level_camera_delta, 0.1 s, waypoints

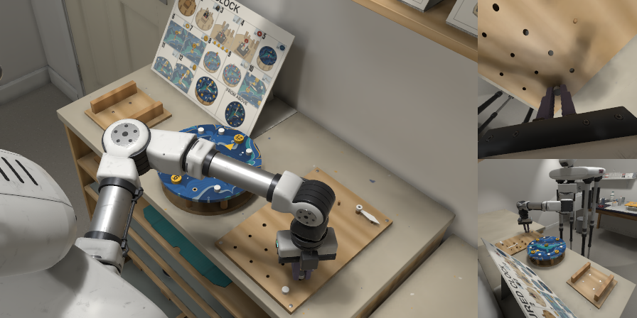R 144 996 649, 0 100 0, 100 0 9, 13. Base. Camera 1020, 1 72 70, 100 -2 0

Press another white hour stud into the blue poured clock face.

R491490507500499500493 B500500500
